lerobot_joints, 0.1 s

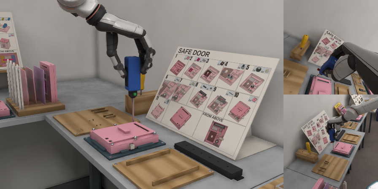R joints 64 2 118 -17 14 14, 339 -543 203, 9 -19 -98, 36 -91 21, 37, tips 22 37 177, 30 95 178, 5 96 178, -18 91 173, -40 94 155. Torso joints 425. Base. Camera -609 -557 362, 97 -2 -25, -2 -100 1
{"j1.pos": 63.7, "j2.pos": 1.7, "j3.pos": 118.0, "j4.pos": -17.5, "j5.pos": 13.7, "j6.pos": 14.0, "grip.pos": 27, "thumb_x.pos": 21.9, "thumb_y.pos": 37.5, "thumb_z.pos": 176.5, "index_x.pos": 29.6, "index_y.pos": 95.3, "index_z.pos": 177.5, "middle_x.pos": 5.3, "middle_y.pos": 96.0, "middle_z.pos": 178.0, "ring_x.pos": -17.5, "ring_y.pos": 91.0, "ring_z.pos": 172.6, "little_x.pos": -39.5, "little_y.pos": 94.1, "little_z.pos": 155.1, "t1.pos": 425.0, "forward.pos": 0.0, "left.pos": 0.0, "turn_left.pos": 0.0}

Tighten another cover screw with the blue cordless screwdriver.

{"j1.pos": 65.4, "j2.pos": 1.8, "j3.pos": 117.9, "j4.pos": 1.6, "j5.pos": 13.0, "j6.pos": -7.1, "grip.pos": 16, "thumb_x.pos": 30.0, "thumb_y.pos": 67.5, "thumb_z.pos": 167.1, "index_x.pos": 28.8, "index_y.pos": 79.3, "index_z.pos": 173.2, "middle_x.pos": 5.5, "middle_y.pos": 84.3, "middle_z.pos": 174.2, "ring_x.pos": -17.5, "ring_y.pos": 91.0, "ring_z.pos": 172.6, "little_x.pos": -39.4, "little_y.pos": 94.0, "little_z.pos": 155.0, "t1.pos": 425.0, "forward.pos": 0.0, "left.pos": 0.0, "turn_left.pos": 0.0}
